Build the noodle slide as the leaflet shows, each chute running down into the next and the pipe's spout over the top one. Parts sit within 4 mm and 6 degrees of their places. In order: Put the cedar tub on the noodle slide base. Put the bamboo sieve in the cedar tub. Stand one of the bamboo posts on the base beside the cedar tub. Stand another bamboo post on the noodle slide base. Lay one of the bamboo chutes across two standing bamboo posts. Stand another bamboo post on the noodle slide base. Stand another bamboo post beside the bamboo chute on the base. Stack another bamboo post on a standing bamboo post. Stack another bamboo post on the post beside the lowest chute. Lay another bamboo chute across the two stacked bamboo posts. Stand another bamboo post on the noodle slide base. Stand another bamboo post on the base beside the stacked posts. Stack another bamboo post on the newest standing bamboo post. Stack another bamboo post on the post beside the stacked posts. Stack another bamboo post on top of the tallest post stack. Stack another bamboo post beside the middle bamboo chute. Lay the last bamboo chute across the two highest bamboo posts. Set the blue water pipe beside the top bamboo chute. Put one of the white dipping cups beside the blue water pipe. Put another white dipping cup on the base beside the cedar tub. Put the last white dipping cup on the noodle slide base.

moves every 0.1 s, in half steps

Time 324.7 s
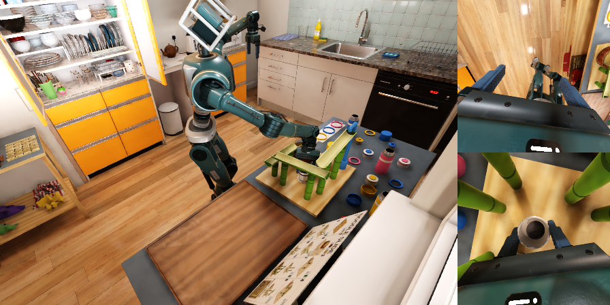C539 R581715459487590458405500530057e533629444 L532615635499600500536500407110e479593677

R500518502
R500512502
R500508500
hold
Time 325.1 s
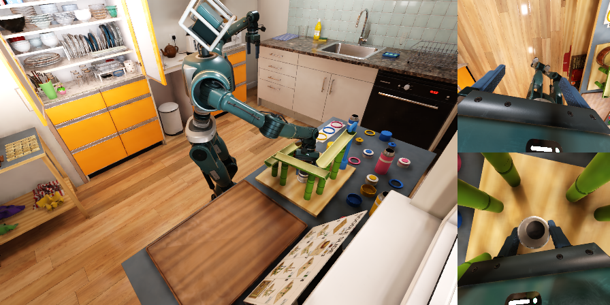C539 R581717459487590458405500530057e534630445 L532615635499600500536500407110e479593677

hold
R500502500500500500511
hold
R500502500
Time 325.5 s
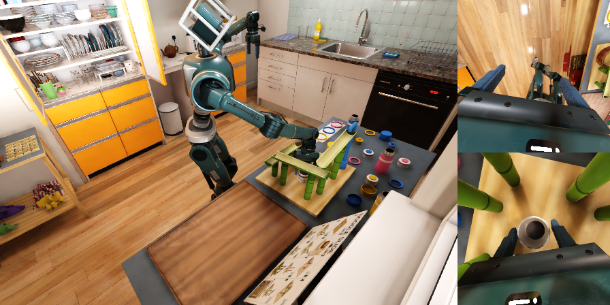C539 R581717459487590459405500530068e534630446 L532615635499600500536500407110e479593677

hold
R500488500
R500464500
R502434500
R500412500
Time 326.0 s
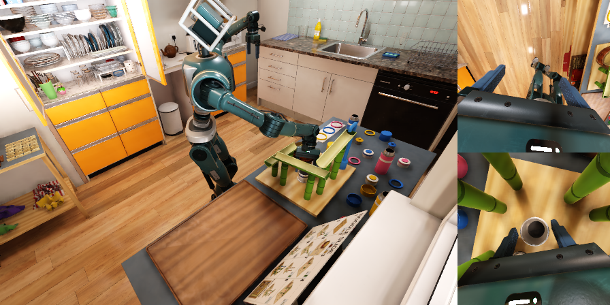C539 R581710459487590459405500530068e533627443 L532615635499600500536500407110e479593677

R498396500
R498390500
R494394496
R482402488502500500500
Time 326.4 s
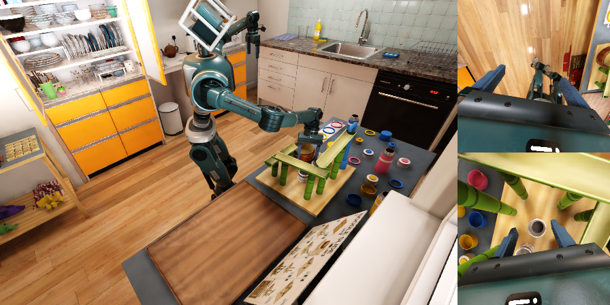C539 R581688459487590459405500530068e531617437 L532615635499600500536500407110e479593677

R464420474508500498500
R445444457512500496500
R427466447514500496500
R417478441516502496500 L500500500
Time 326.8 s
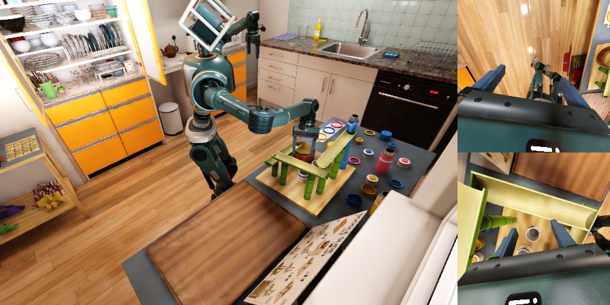C539 R572676453489593464405501530068e517611424 L532615635499600500536500407110e479593677

R415488439518502496500
R413496437518500494500
R413504437518500494500
R413508437518500496500
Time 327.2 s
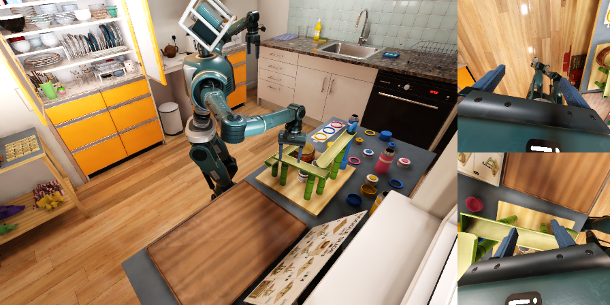C539 R554674440493597477405501530068e491610412 L532615635499600500536500407110e479593677

R413510437518500496500
R413510437516500494500
R415510439516500494500
R415512439518500496500e378498514 Le500498500
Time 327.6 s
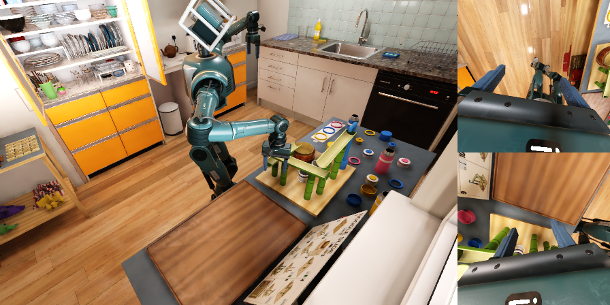C539 R534676425498600490405501530068e464608409 L532615635499600500536500407110e479593677

R423512445516500496500
R441510457512500496500
R462508474508500498500
R484504488
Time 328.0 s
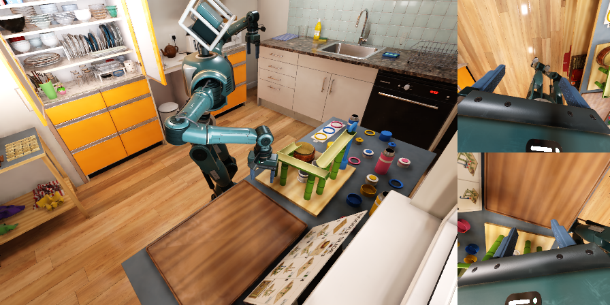C539 R521678416500600500405500530068e447608413 L532615635499600500536500407110e479593677

hold
hold
hold
hold
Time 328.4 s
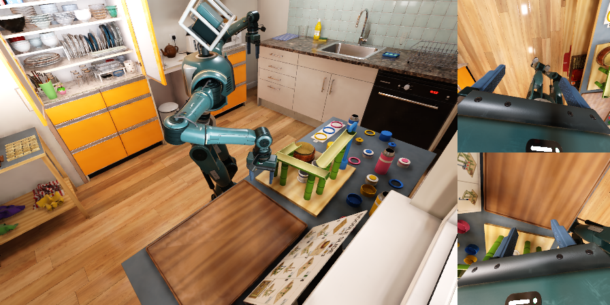C539 R520678415500600501405500530068e446608413 L532615635499600500536500407110e479593677

hold
hold
hold
hold
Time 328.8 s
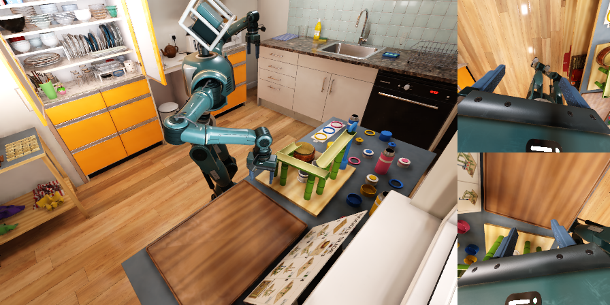C539 R520678415500600500405500530068e447608413 L532615635499600500536500407110e479593677

done
